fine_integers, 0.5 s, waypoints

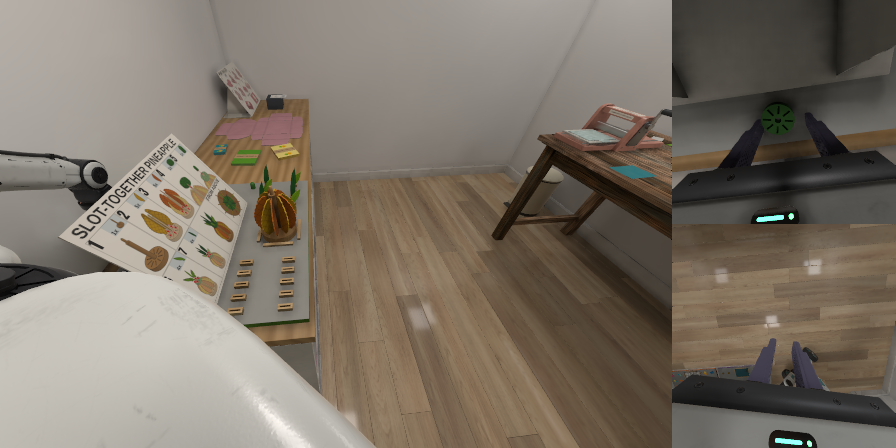R 534 -396 326, 0 0 -100, -86 -51 0, 30. L 138 749 35, -6 6 -100, -72 -69 0, 78. Base. Head 38 42. Camera 136 52 546, 59 46 -67, 62 -79 0
53382,-39613,32573,27256,-15610,-2,2986,13808,74945,3535,-28532,12243,1299,7751,0,0,0,6637,7333

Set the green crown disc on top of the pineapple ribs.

53381,-39616,32573,27256,-15610,-2,2986,14999,75032,3534,-28666,12307,671,7745,-1,-4,-5,6632,7334
